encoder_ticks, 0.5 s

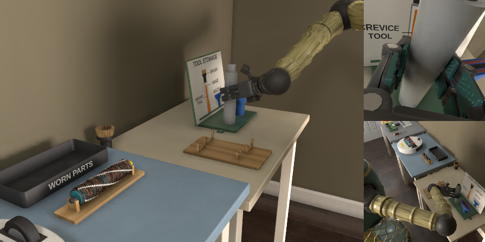R joints 98 61 57 129 11 94 116, 714 -381 889, 77 -52 -37, -56 -83 0, 44. Torso joints 598. Camera 421 852 1230, 35 -87 -34, -93 -37 -1
3163,2742,2701,3515,2179,3113,3364,44,598

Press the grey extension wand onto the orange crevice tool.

3146,2736,2692,3504,2167,3105,3380,34,596
